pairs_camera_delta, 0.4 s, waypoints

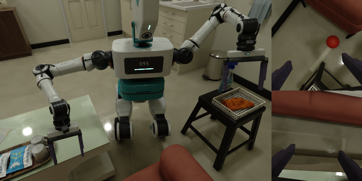R -321 322 777, 5 95 30, -91 17 -38, 110. L 485 -15 733, 10 95 28, -95 1 31, 128. Base. Camera 822, -2 -81 -59

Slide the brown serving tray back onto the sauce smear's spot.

R: position x=-153 y=+48 z=-17 rotation rx=+1.2 ry=+0.7 rz=-3.7 | L: rotation rx=+0.1 ry=+0.0 rz=+0.0 | base forward=+0 left=+0 turn_left=+0.0
